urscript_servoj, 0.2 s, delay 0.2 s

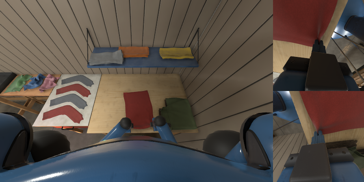R joints -21 -29 121 -1 -88 -73, 262 -153 26, 7 0 -100, 100 6 7, 4. L joints -44 -23 117 -2 -92 -43, 248 69 25, 6 0 -100, -100 -6 -6, 4. Torso joints 727. Base. Head 0 58. Camera 99 0 859, 53 0 -85, 0 -100 0
servoj([-0.3610, -0.5008, 2.1050, -0.0249, -1.5364, -1.2716]) # right
rq_move(245) # right
servoj([-0.7604, -0.3990, 2.0406, -0.0435, -1.5991, -0.7480]) # left
rq_move(243) # left
set_torso([0.727])
set_base([0.000, 0.000, 0.0000])
set_head([0.0003, 1.0116])

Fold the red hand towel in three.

servoj([-0.3580, -0.4999, 2.1251, -0.0263, -1.5497, -1.2845]) # right
rq_move(252) # right
servoj([-0.7666, -0.4040, 2.0668, -0.0558, -1.6088, -0.7430]) # left
rq_move(249) # left
